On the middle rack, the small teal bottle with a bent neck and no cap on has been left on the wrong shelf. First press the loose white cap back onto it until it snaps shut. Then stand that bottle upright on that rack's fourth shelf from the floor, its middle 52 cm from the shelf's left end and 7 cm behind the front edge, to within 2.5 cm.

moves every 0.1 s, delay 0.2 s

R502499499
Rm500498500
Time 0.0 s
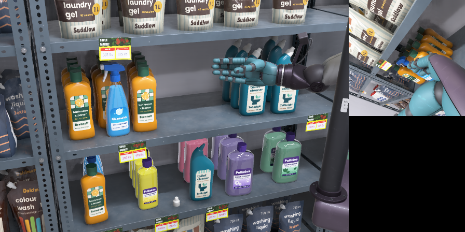C524 R534573500407491465464510593096t515488623i521606624m504606625r487607622l472604602e653527455

Ri498500500m500481499r500489501l500498501
Ri496500500m500456485r500458494l502476507
Ri495500500m502446462r502437467l506446496
Rm502461457r503451448l507440468
Ri498500500m502484471l505464455
Rl501490466
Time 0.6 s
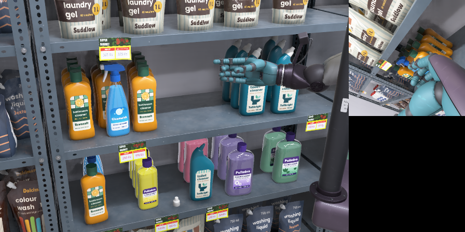C524 R534573500407491465464510593080t515488623i517606624m504559608r488560612l474574609e653527455

Rm500499494l500501485
R501500500t500501500i500499500m500500495r500501495
R498513501500504498500t500512501i500489501l500501497
R493534505499509494500t500515501i500487501
R488555507498515490500t500514501i500485501
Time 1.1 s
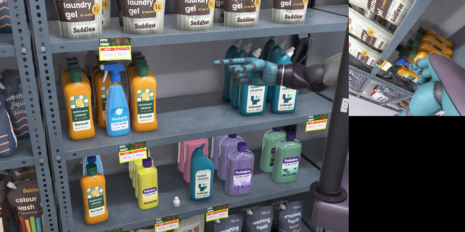C524 R534573500407491465464510593071t515488623i515605624m506543576r490539569l479539561e653527455

R485567509498518487500t500513500i500486500
R485572510498519486500t500513500i500487500
R485574510498520485500t500507500i500495500
R485574510498520485500t501519498i501483498m500500497r500500498l501500498
R485574510498521485500t500503500i500498500m501500500r499500500l501500500e427515525
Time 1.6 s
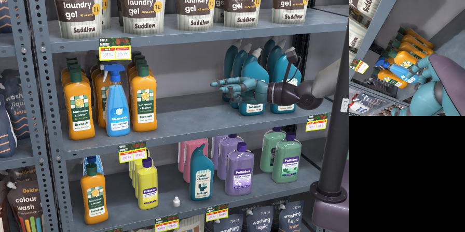C524 R529591504402502481482515597037t515510624i515581625m506544574r490540566l478539559e641526462

R484574510498521485500t500510499i500489499m500500499r500500499l501500500e425521525
R484574510498520485500t499494501i499506501m500500502r500500501l500500501e424528524
R484574510498520485500e425534524
R484573510498520486500e428540526
R484573509498520486500e430546523
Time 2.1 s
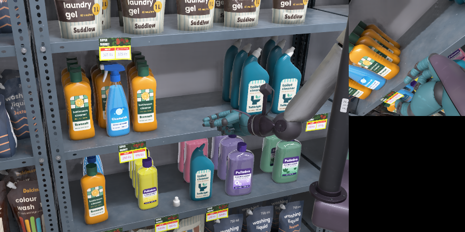C524 R522620509402521507511518598020t515522624i515571625m506544573r490540565l479539559e614532473

R484574507498520486500e433551520
R484574506497521485500e437558522
R484575504497521485500e441562519
R484575504497521485500
R484574506498520485500
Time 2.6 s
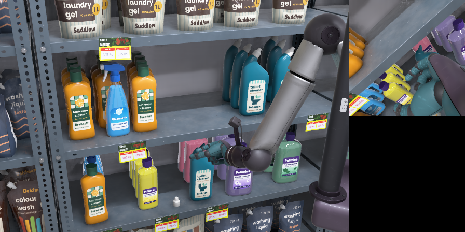C524 R516649513413539531539516591029t515516625i515577626m506544574r490540566l479539559e587549482

R483573509498520486500
R482572512498519486500
R481572516498519486500
R479571519498519486500
R483558516498515489500
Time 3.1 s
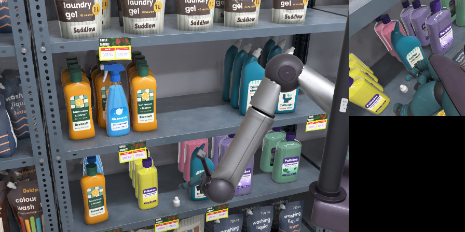C524 R509678517434555551565508576029t515516625i515577626m506544574r490540566l479539559e568575486

R490537511
hold
hold
hold
hold
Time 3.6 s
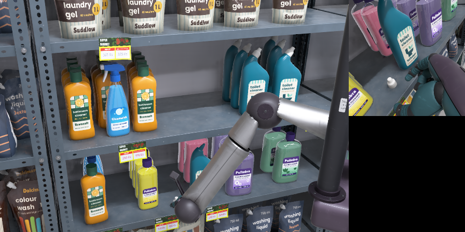C524 R504699523452564560578500563029t515516625i515577626m506544575r490540566l479539559e560599486

hold
R501499500500501500500
R501502504500502500500t500504500i500498500
R502513521500507500500t500502500
R502525539500512500500
R502533550500514500500
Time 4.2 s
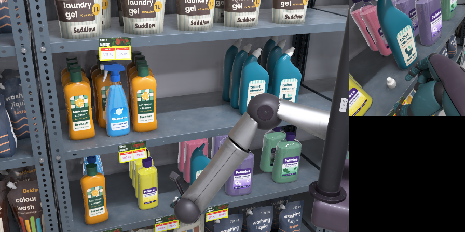C524 R504700523452564560578500562028t515517625i515577626m506544574r490540566l479539559e560600486

R500534550499513500500
R499530541499509500500
R496524533500506500500
R494521525
R493517521
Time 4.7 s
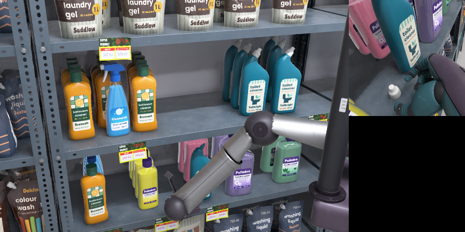C524 R504711539463565566587500549026t515518625i515576626m506544574r490540566l479539559e560616491

R495512514
hold
hold
hold
hold
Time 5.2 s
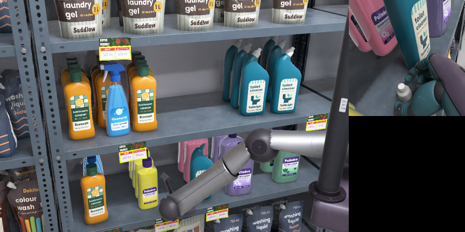C524 R501717547465565568588500547026t515518625i515576626m506544574r490540566l479539559e562628491

hold
hold
hold
R502499499
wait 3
Rt500505500i500494500
hold
Rt500506500i500494500
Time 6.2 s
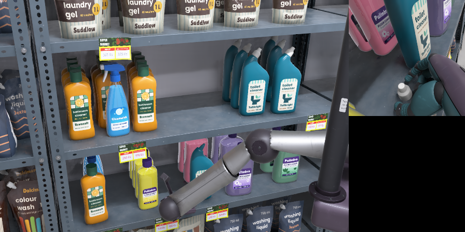C524 R501717547464564568588500547026t515519625i515575626m506544574r490540566l479539559e562628491

Rt500505500i500494500
Rt500505500i500494500
Rt500506500i500494500
Rt500506500i500494500
Rt500502499i500497499
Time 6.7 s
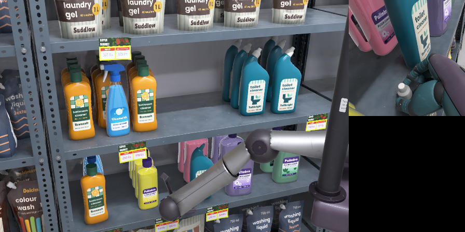C524 R501717547464564568588500547012t515527625i515565626m506544574r490540566l479539559e562628491

Rt502516495i503483494m500500498r500500498l500500499
Rt503530487i505470486m500500497r500500497l500500497
R502496498t504539482i507464481m500500497r500500497l501500497
R504485494500500501500m500500497r500500497
R507473487500499502500t506537482i505463480m500500497r500500497l501501498e496462502
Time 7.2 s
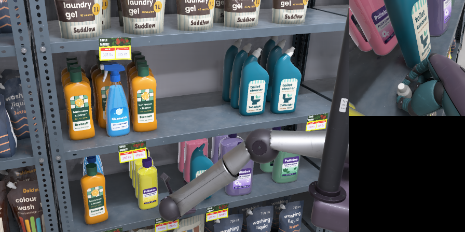C524 R501717547464564568588500547008t515530624i518562625m506544572r490540564l478539557e562628491

R513464476501496505500m500500497r500500497l501501498
R520461466502492508500m500500497r500500497l500500498
R527461459504489512500t508536483m500500497r500501497l500500498
R531461458504487515500
R533462465505486516500m500500497r500501498l500501498
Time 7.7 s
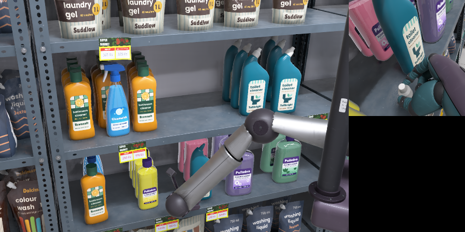C524 R504707539457561566586504551007t513531624i516563625m506544568r490540560l479540554e561613492

R534462475504486517500
R534462487505485517500
R534462497505485517500t505537482i507464481m500501498r499501499l500501499
R534463506505485517500
R533463511505485517500
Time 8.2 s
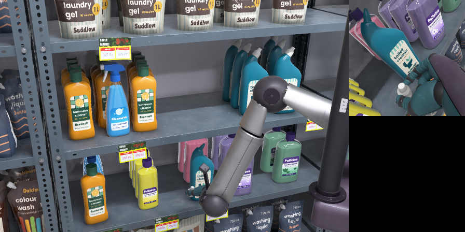C524 R515691528433545560572517567008t516530624i516562625m507544564r490541557l478541552e564588489

R533463513505485517500t504537482r500502499
R533462514505484518500
R532462514505484518500
R532463514504484518500e516483514
R531463515505484518500e515487515
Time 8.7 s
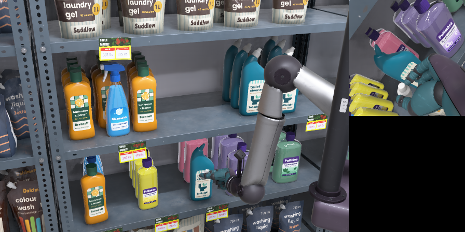C524 R527676532415524546551526582008t516530624i515562625m507545563r490543556l478542551e570575491

R529465514504485517500
R521475509503489512500
hold
R506494501
hold
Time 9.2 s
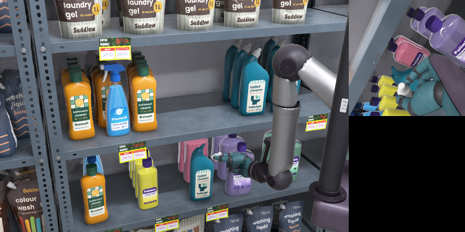C524 R537663537405503530529530591008t516530624i515562625m507545563r490543556l478542551e576569496

hold
hold
R497496515501501500500
R492493530502501499500
R489491542
R489491545502501499500e509496510
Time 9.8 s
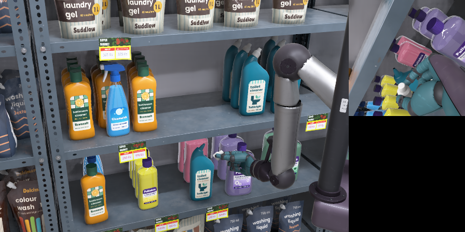C524 R537662537404502529528530591008t516530624i515562625m507545563r490543556l478542551e577569497

R490493540e506498508
R491495533501501499500
R492498527t503537482
R493499522
R495500515
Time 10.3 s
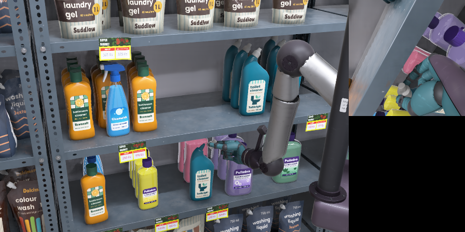C524 R533659553405502530529528592008t516530624i515562625m507545563r490543556l478542551e580567501

hold
hold
hold
hold
R498502499499498497500
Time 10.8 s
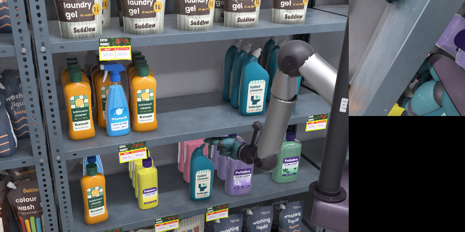C524 R531659559405502530530527592008t516530624i515562625m507545563r490543556l478542551e581568503

R494505499498497494500
R491508499497496492500
R490509499496496491500
R491510498
R493509498
R495509497500500498500
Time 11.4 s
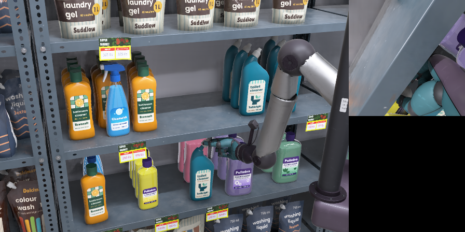C524 R528662559404510527528528592008t515530624i515562625m507545563r490543556l478542551e581567502

R498508498501501499500
R499508498502501500500
R501508498502501500500
R501509498503501500500
R501510498502502500500t501537482
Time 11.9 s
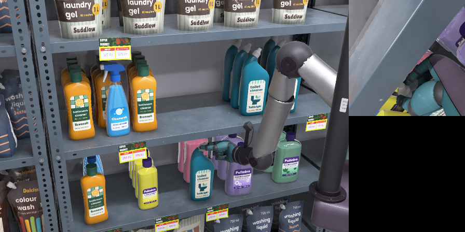C524 R526665558404513526529527592008t516530624i515562625m507545563r490543556l478542551e580569502

hold
hold
hold
Rt500537482
hold
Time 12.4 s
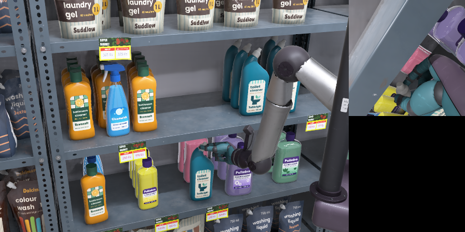C524 R526666558405511528530525592008t520530624i516562625m507545563r490543556l478542551e578572503

hold
R501504498
R501502498499500499500
R501499498e499498496
R501497498
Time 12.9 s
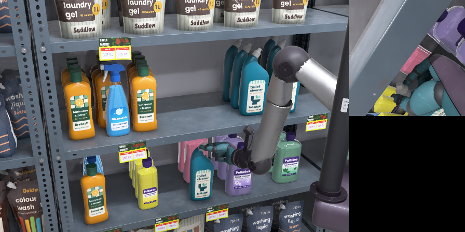C524 R526666558405511528530524592008t521530624i516561625m507545563r490543556l478542551e578572503

R501494498
R501493498
R501493498
hold
hold
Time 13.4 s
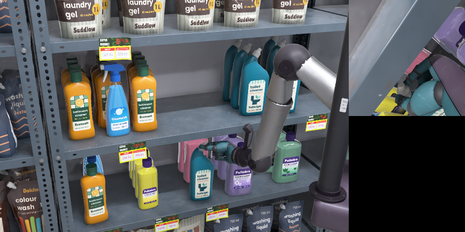C524 R526665558405512528530525592008t518530624i515562625m507545563r490543556l478542551e578570501

hold
Rt504537482
hold
hold
R503497501498498500500
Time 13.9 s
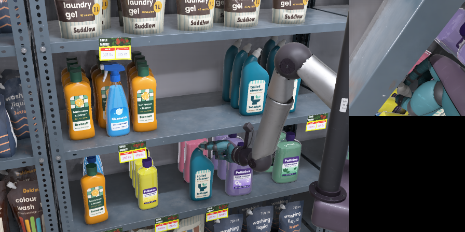C524 R526664558405512528531525592008t518530624i515562625m507545563r490543556l478542551e579569501

R506494502497497500500
R509491502498498502500
R511490501500500505500
R512489500502503508500
R511490500503504509500
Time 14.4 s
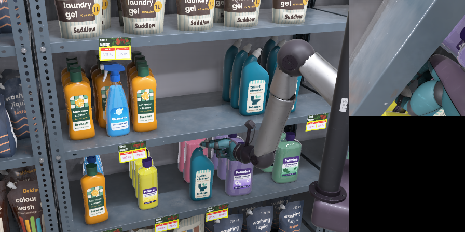C524 R527663559404512526528527592008t519530624i515562625m507545563r490543556l478542551e581567502

R509492499503503507500
hold
hold
hold
hold
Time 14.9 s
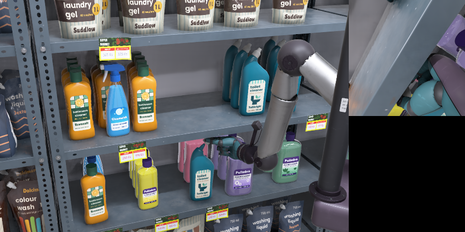C524 R531659559405503530529527592008t519530624i515562625m507545563r490543556l478542551e581568503

R497503499499499498500
R494506499497498495500
R491509499496496492500
R491510499496496491500
R492510499e497501496
R493510499
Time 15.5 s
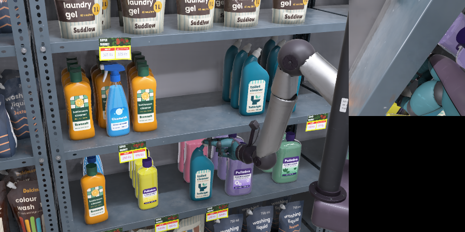C524 R529662559404508527528528592008t519530624i515562625m507545563r490543556l478542551e581567503

R495509498
R497509498501501499500
R499508498502501500500
R500508498503502500500
R501508498
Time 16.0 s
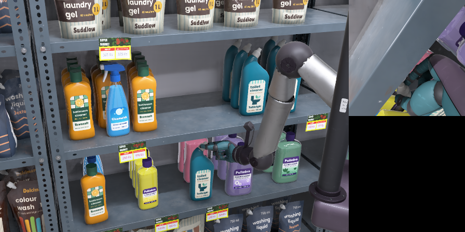C524 R526666558404513526528528592008t519530624i515562625m507545563r490543556l478542551e580569502

R501509498502502500500
R501509498
hold
hold
hold
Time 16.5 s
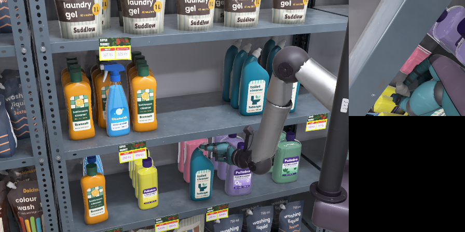C524 R526667559405511528530524592008t523530624i516561625m507545562r490543556l478542551e578572502

R501503498
R501499498
R501496498
R501493498
R501493498
hold
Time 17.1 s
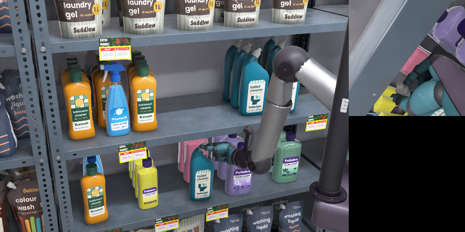C524 R526666559405511528530524592008t522530624i516561625m507545562r490543556l478542551e578571502

hold
hold
hold
Rt499537482
hold
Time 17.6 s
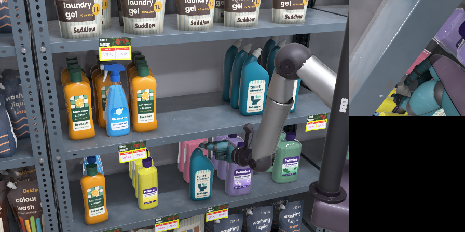C524 R526665558405512528531525592008t521530624i515561625m507545562r490543556l478542551e579570502

hold
R503496499502501497500
R505493500503501494500
R508490500503502496500
R509489501503502499500e500494494
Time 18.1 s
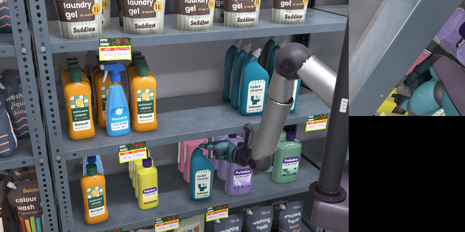C524 R526665558405512529531525592008t520530624i515562625m507545562r490543556l478542551e579569501

R511490501502502504500
R511489501502502506500
R509492501501501506500
R505495500
R500500499500500500500
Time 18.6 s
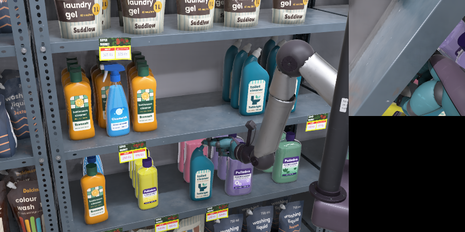C524 R529661559406512531533521592008t520530624i515562625m507545562r490543556l478542551e579567500

R495505498500499496500
R492508498499499494500
R492509498499499493500
R493509498499499494500
R494508498
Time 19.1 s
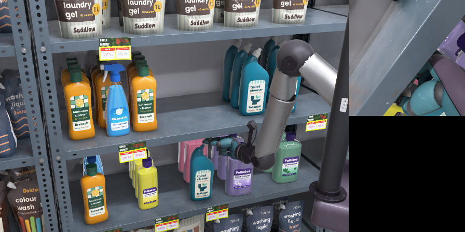C524 R529661559406512531533521592008t520530624i515562625m507545562r490543556l478542551e579567500

R495508498
R496506498
R498504498
hold
hold
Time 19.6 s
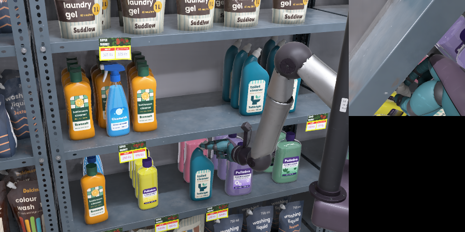C524 R526665558406517530533520592008t520530624i515562625m507545562r490543556l478542551e578568499

hold
R501502499
R501504499501501500500
R501506499501501501500
R501507498502501501500
R501509498
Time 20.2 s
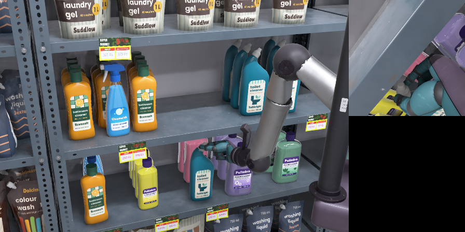C524 R526666558406517531534519592008t520530624i515562625m507545562r490543556l478542551e578569500

R501510498501501501500
hold
Rt496537482i507465481
R501508498499500499500
hold
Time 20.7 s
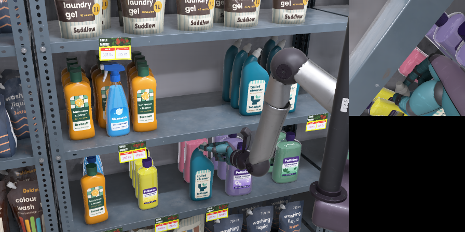C524 R526667558406514532534518592008t523530624i516561625m507545562r490543556l478542551e576572500

Rt497538482
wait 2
R501504498
R501501498e499498496
R501498498
R501496498
R502496498
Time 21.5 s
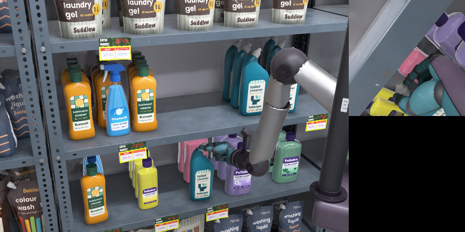C524 R526667558406514532534518592008t523530624i516561625m507545562r490543556l478542551e576572500

hold
hold
hold
hold
R501498499t500537482
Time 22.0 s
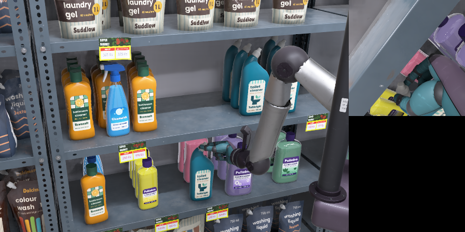C524 R526666558406515532534518592008t521530624i515561625m507545562r490543556l478542551e576571499

hold
hold
hold
R503496501499500498500
R505492502498500497500
R509489503498500499500
